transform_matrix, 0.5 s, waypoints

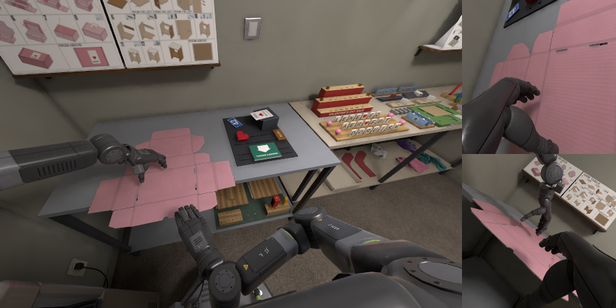R 282 86 845, 54 24 -81, 74 33 59, 96, tips 15 -12 123, 21 106 124, 4 106 125, -13 107 122, -28 104 102. L 533 216 856, 0 19 -98, -69 71 13, 90, tips 15 6 124, 21 -99 126, 4 -99 125, -12 -100 122, -28 -100 105. Base. Head -12 44. Camera 92 -15 1381, 67 -15 -73, -21 -98 1
right matrix: -0.409 0.738 0.537 0.282 0.912 0.329 0.244 0.086 0.003 0.589 -0.808 0.845; gripper: 0.096; thumb: 0.015 -0.012 0.123; index: 0.021 0.106 0.124; middle: 0.004 0.106 0.125; ring: -0.013 0.107 0.122; little: -0.028 0.104 0.102
left matrix: -0.721 -0.693 0.001 0.533 -0.680 0.708 0.188 0.216 -0.131 0.135 -0.982 0.856; gripper: 0.090; thumb: 0.015 0.006 0.124; index: 0.021 -0.099 0.126; middle: 0.004 -0.099 0.125; ring: -0.012 -0.100 0.122; little: -0.028 -0.100 0.105
base: 0.000 0.000 0.000
head: -0.209 0.777

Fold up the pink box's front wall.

right matrix: -0.411 0.738 0.536 0.283 0.912 0.331 0.243 0.086 0.002 0.588 -0.809 0.845; index: 0.021 0.105 0.124
left matrix: -0.985 -0.173 0.006 0.529 -0.173 0.985 0.014 0.147 -0.008 0.013 -1.000 0.857; ring: -0.013 -0.101 0.122; little: -0.028 -0.100 0.104
